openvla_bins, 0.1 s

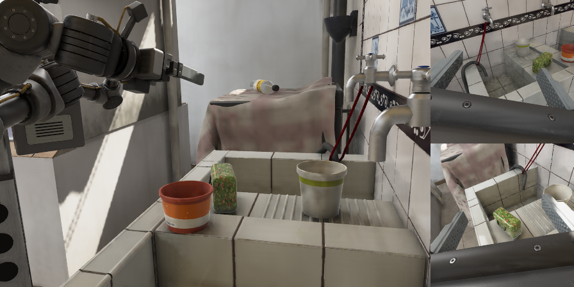R -82 -126 719, 54 9 84, 83 8 -55, 110. L -208 -270 1326, 79 18 -59, -58 54 -61, 110. Camera 636, -4 -97 -22

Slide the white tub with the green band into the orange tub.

128 128 128 128 128 128 243 128 128 128 128 128 128 255
